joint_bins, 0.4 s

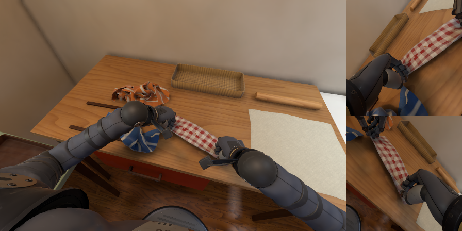R joints 27 34 -57 141 13 -99 56, 372 -86 895, 1 0 -100, 97 22 1, 0, tips 16 44 121, 21 59 125, 4 58 124, -12 57 121, -28 59 110. L joints 21 38 -36 131 29 -82 29, 442 127 895, 4 -2 -100, -91 42 -4, 0, tips 15 -44 121, 21 -58 125, 4 -57 124, -13 -55 122, -28 -58 109. Torso joints 704. Base. Head 15 52. Camera 123 19 1409, 60 16 -79, 26 -97 0

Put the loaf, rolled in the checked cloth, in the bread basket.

128 128 128 128 128 128 128 110 127 119 128 128 136 128 128 134 129 128 135 128 129 136 127 127 129 129 130 128 128 129 110 128 137 129 128 120 129 128 121 129 128 118 128 129 120 128 128 128 128 128 128 128
